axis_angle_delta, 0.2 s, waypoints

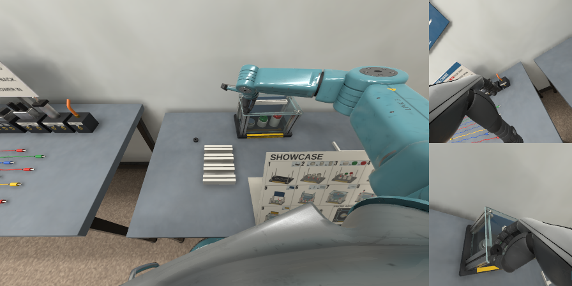R 576 -350 962, 0 0 -100, 59 -81 0, 20, tips 14 30 124, 24 65 125, 6 65 125. L 423 377 1213, 0 0 -100, -100 0 0, 96, tips 15 12 123, 21 -106 124, 4 -106 125. Base. Head -20 52. Camera 127 -26 1391, 58 -21 -79, -34 -94 0

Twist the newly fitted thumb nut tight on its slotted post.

right position: 0.0 0.1 0.0; rotation: 0.00 0.00 -1.00 8.5; gripper: 0.5; thumb: 0.3 1.9 -0.6; index: -0.2 -0.9 -0.2; middle: -0.1 -1.0 -0.4
left position: 0.0 0.0 0.0
